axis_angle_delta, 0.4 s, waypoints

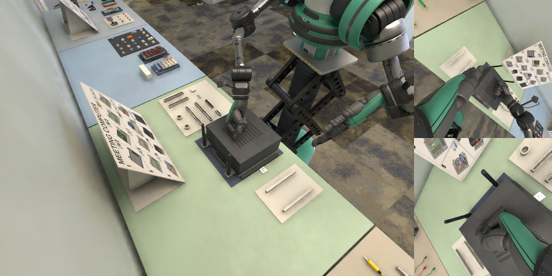R 503 289 108, -4 94 -34, 50 -28 -82, 0, tips 34 65 102, 20 42 64, 6 40 63, -10 37 56, -22 37 53. L 335 386 276, 41 -86 -28, -49 -47 73, 30, tips 55 -104 74, 27 -144 97, 5 -153 102, -17 -145 98, -40 -124 83. Base. Camera 767 679 703, -19 -59 -79, -93 37 -5

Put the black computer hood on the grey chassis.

right position: 0.1 0.0 -0.2; rotation: 0.37 0.92 -0.09 0.4; thumb: 0.0 0.0 0.0; index: 0.0 0.0 0.0; middle: 0.0 0.0 0.1; ring: 0.1 0.2 0.4; little: 0.0 0.1 0.2
left position: 0.2 0.1 -0.1; rotation: -0.56 0.82 -0.07 0.1; gripper: 3.0; thumb: 0.0 0.0 0.0; index: 0.0 0.0 0.0; middle: 0.0 0.0 0.0; ring: 0.0 0.0 0.0; little: 0.0 0.0 0.0
base: 0.0 0.0 0.0
